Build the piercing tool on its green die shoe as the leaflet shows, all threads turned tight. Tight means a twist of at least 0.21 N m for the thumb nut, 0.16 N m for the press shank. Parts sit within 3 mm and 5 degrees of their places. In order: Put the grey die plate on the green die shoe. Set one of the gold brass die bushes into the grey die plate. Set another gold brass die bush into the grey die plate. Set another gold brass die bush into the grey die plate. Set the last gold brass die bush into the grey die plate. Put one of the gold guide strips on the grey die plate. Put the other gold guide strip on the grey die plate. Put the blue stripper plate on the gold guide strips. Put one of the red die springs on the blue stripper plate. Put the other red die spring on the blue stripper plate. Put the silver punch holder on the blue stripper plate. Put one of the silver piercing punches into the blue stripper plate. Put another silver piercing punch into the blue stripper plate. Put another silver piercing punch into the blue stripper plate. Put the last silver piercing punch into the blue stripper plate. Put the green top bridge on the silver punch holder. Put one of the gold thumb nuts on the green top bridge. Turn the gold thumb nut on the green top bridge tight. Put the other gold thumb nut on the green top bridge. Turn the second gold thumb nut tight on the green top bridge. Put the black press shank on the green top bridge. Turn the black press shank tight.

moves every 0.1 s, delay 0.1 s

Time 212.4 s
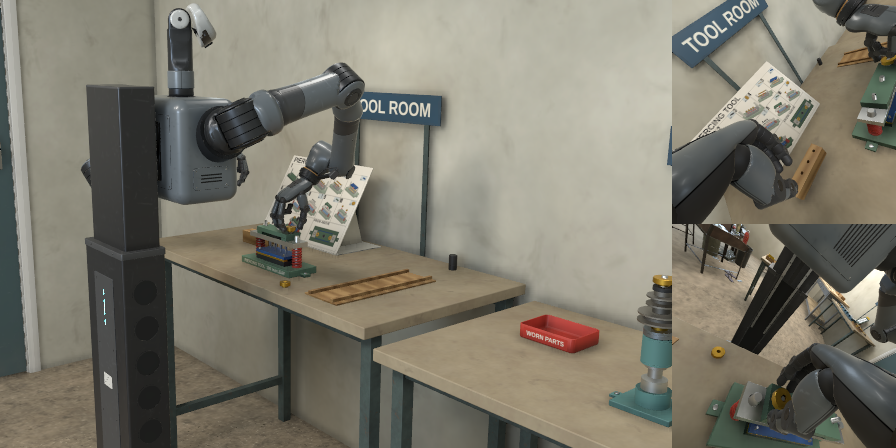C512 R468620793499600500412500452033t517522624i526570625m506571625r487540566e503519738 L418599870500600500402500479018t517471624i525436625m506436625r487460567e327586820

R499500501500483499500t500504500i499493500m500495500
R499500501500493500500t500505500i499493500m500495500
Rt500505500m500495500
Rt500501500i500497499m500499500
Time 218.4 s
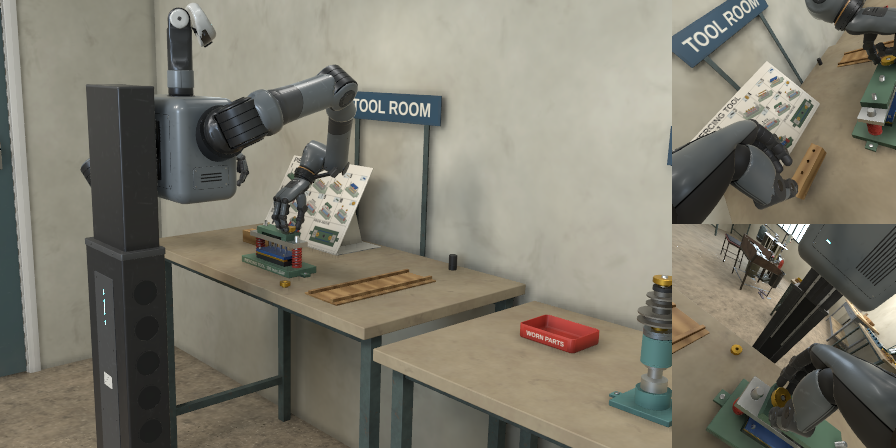C512 R468620794500600500424500435026t517525624i525569624m506567625r487540567e499520744 L418599870500600500402500479018t517471624i525436625m506436625r487460567e327586819

Rt500499500i500496500m500499500
Ri500496500
R500500501500503500500i500496500
R500500500500513500500t500505499i500499500m500496499e504496493
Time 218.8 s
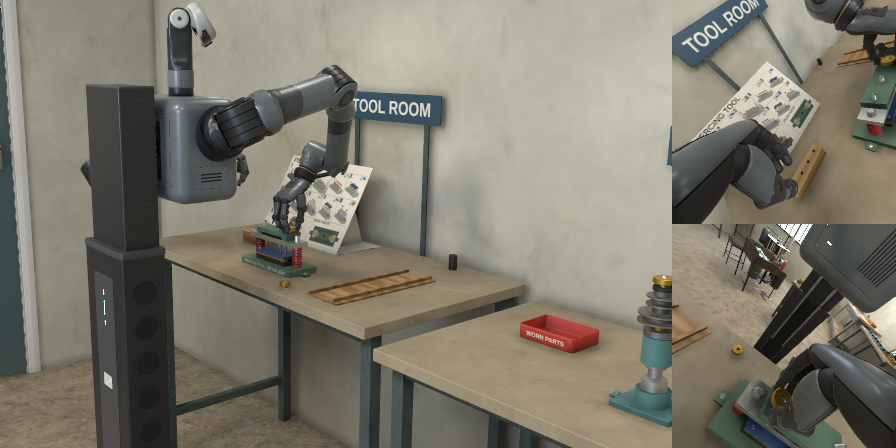C512 R468620793500600500424500435025t517525624i525565625m506566625r487540567e499520745 L418599870500600500402500479018t517471624i525436625m506436625r487460567e327586819

R500500500500525500500t501511498i500497499m500494498r500500498
R500500500501539501500t501515496i500495498m500492497r500500497
R499500500501550501500t501511497i500496498
R499500500500553501500t500508498m500494498r500500497
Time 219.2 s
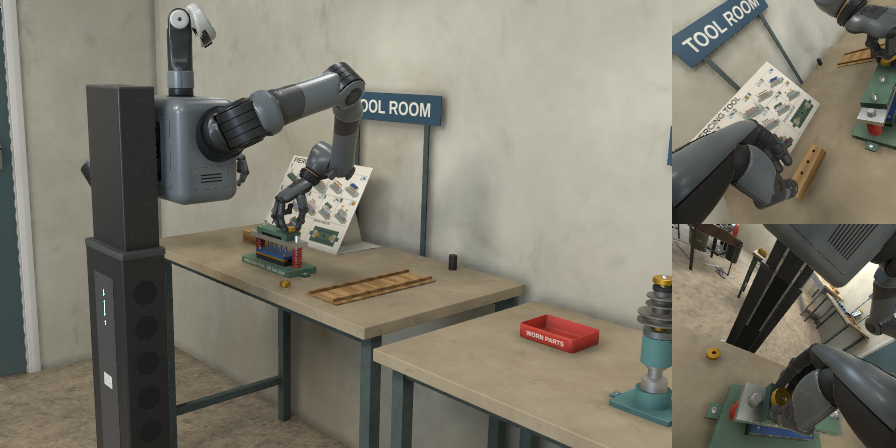C512 R468620793500600500403500476021t517528623i525564624m506566625r487540565e503519738 L418599870500600500402500479018t517471624i525436625m506436625r487460567e327586820

R499499500500554500500t500509498m500493498r500500497
R498499501501554500500t501511497i500495499r500500497
R498499501501554500500t501512497m500492497r500500497
R499499501501554501500t501513497r500500497
